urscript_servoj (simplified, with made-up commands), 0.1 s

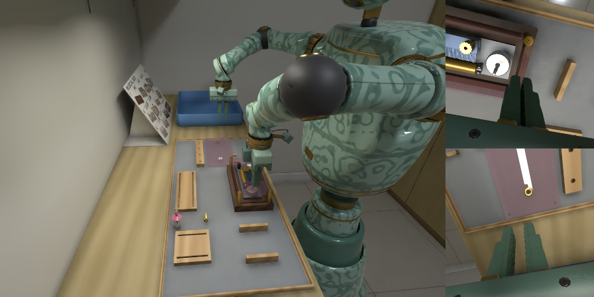R joints 104 70 -113 119 110 -88 -14, 398 -335 136, 0 0 -100, 100 -1 0, 13. L joints 108 24 -123 123 103 -72 117, 349 98 110, 0 1 -100, 1 100 1, 2. Torso joints 340. Base. Camera 528 703 570, -11 -86 -49, -99 11 3
right: servoj([1.8173, 1.2214, -1.9804, 2.0748, 1.9206, -1.5382, -0.2503])
right: rq_move(225)
left: servoj([1.8851, 0.4262, -2.1481, 2.1525, 1.7984, -1.2543, 2.0403])
left: rq_move(251)
set_torso([0.340])
set_base([0.000, 0.000, 0.0000])

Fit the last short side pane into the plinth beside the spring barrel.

left: servoj([1.8327, 0.4148, -2.1669, 2.1265, 1.7328, -1.2349, 2.0496])
left: rq_move(255)
set_base([0.000, 0.000, 0.0002])
